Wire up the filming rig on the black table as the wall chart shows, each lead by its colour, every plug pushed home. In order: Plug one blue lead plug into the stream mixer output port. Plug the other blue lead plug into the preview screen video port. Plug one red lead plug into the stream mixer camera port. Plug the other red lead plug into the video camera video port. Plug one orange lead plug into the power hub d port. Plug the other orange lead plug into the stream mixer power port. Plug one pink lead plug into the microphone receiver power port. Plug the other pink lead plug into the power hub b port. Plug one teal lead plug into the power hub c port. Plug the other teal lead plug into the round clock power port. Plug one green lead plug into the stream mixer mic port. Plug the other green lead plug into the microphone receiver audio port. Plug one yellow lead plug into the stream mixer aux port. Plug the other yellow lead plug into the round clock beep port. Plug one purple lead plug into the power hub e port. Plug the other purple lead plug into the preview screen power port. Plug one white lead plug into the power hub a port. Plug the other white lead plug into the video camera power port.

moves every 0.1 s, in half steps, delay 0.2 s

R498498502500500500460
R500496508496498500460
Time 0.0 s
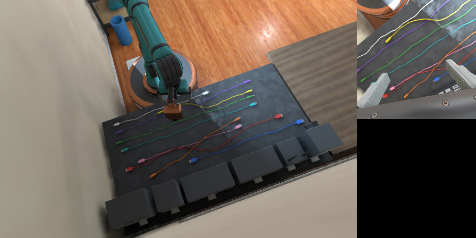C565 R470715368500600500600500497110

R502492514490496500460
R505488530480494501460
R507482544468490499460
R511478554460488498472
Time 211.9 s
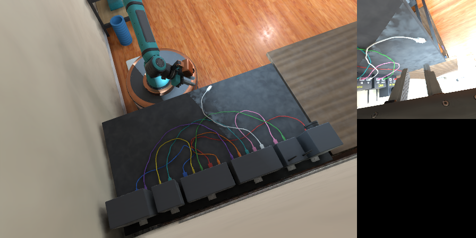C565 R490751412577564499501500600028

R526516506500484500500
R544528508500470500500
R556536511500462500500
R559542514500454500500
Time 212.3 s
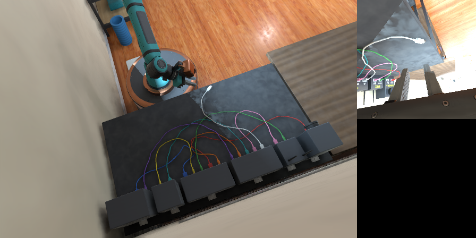C565 R494753413576564505494500600028

R557544513500452500500
R550544514500452500500
R546544512501452498500
R540544512501452498500
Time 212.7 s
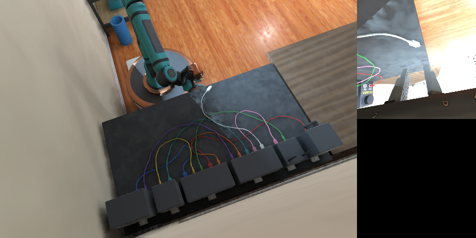C565 R504762415571565526465500594028

R534544512501452498500
R526544511500452500500
R519542511500452500500
R512542508502452501500
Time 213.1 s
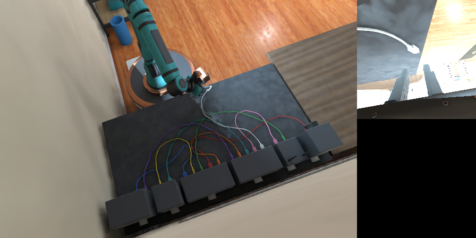C565 R509769416563564543444500583028

R507540508502456501500
R502536504501470501500
R500530506500484500500
R498520504
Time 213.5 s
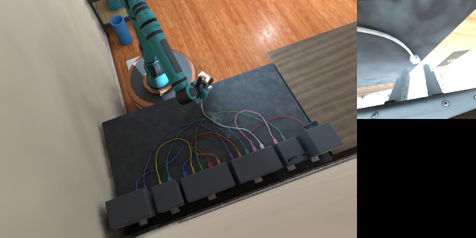C565 R511776417550565557425500566028

R498512504
R498506501
hold
hold
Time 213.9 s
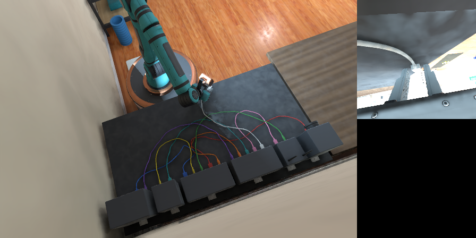C565 R511779418549564559423500564028

hold
hold
hold
R498496501500500500472
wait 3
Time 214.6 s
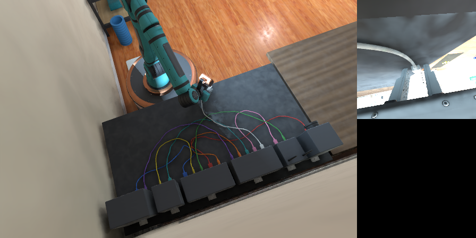C565 R511779417549564559423500564015

R498490501
R498476501
R506454498500504500500
R518432490500510500500
R539426478500520500500
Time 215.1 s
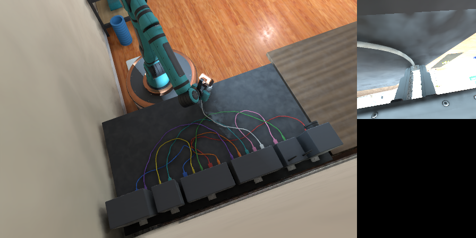C565 R511777417549564559423500564015

R562434465499534498500
R580454454499544499500
R589474447500550497500
R593488445500552497500
